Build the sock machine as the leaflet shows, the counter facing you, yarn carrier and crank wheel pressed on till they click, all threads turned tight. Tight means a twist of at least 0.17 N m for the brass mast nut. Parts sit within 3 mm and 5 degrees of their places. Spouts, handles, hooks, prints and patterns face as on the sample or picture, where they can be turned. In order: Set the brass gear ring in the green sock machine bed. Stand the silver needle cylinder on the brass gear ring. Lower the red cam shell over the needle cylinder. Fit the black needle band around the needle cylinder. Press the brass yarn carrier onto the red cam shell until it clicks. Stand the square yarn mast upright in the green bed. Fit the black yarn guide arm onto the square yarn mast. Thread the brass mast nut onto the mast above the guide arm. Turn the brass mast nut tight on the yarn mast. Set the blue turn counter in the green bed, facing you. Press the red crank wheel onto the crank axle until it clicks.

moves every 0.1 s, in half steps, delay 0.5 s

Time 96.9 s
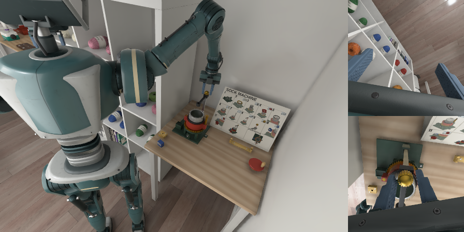C541 R554635459502600500600498494034e530529410 L345590470500600499402500481110e307547406

R500500500500388500500
R500500500500388500500
R500500500498390501500e516522483
R500500500498388501500
R500500500500388500500
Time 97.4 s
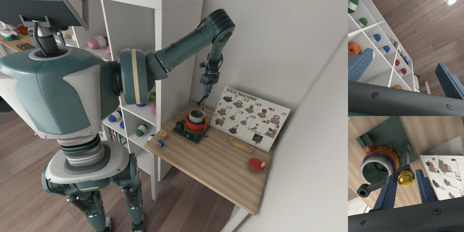C541 R555635459502600500557499582034e538535402 L345590470500600499402500481110e307547406

R500500500500390500500
R500500500500390500500e508514490
R500500500500390500500
R500500500500388500500
R500500500500388500500
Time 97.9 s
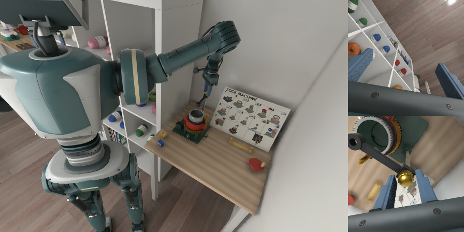C541 R555635459502600500457500590034e543542396 L345590470500600499402500481110e307547406

R500500500500388500500
R500500500500388500500e505512497
R500500500498388499500
R500500500499390498500
R501500502500388500500
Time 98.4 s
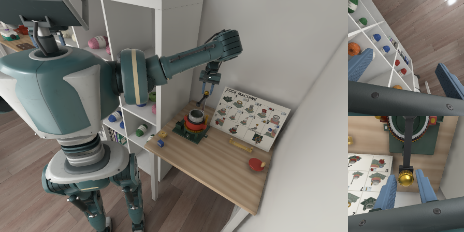C541 R555635459502600501400501508034e545547393 L345590470500600499402500481110e307547406

R500500500498390501500
R500500500500390500500
R500500500500390500500
R500500500500388500500
R500500500500388500500
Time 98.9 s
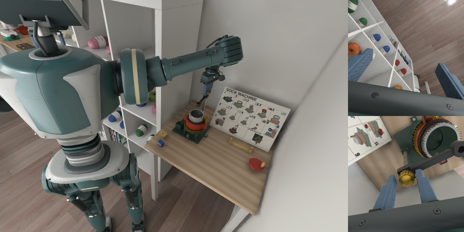C541 R555635459502600500444501417034e547550391 L345590470500600499402500481110e307547406

R501498502500388500500e500502500
R500500500498388501500
R500500500498388501500
R498500501500404500466
R500500500500450500500
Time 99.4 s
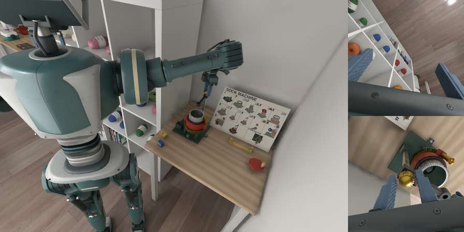C541 R555635459502600500543500410034e548553390 L345590470500600499402500481110e307547406

R500500500500486500500
hold
R500500500500500500500
hold
hold
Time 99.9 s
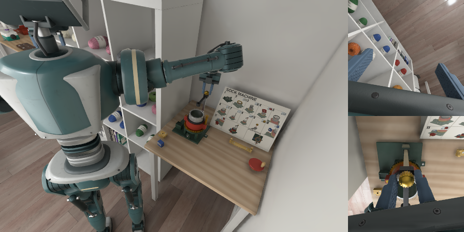C541 R555635459502600500596498473025e548554390 L345590470500600499402500481110e307547406

R500500500500544500500
R500500500500588500500
R500500500500606500500
R500500500500606500500
R500500500500606500500
R500500500500606500500e496486507
R502500499499606498500
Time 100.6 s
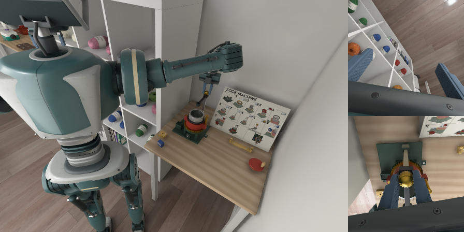C541 R555635459502600500583499444024e548554390 L345590470500600499402500481110e307547406

R501500498499606498500
R501500498499606498500
R502500499499606498500
R500500500498606501500
R499500498498604501500
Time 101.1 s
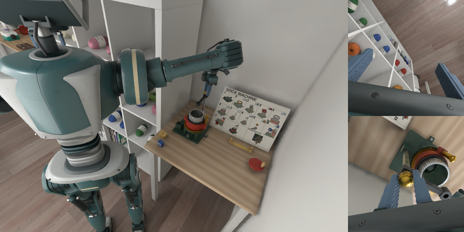C541 R555635460501600500498500400024e547551391 L345590470500600499402500481110e307547406

R499500498499606498500
R499500498500606500500e494486510
R500500500500606500500
R500502500498604501500
R500502500500604500500e492486510
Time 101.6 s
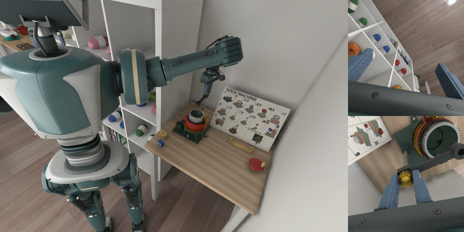C541 R555635459501600501415502447024e546549392 L345590470500600499402500481110e307547406

R501502498500608500500
R501502498500608500500
R500502500498606501500
R500502500498604501500e488480518
R502502499500606500500
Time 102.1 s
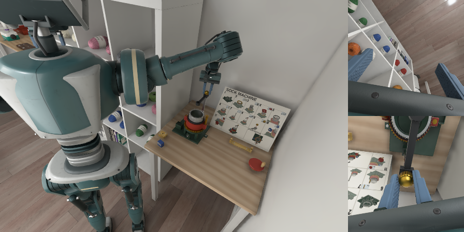C541 R555635459502600501409501541024e545546394 L345590470500600499402500481110e307547406

R501502498500606500500
R501502498500604500500
R502502499500606500500e479476524
R500502500498608501500
R500502500498606499500
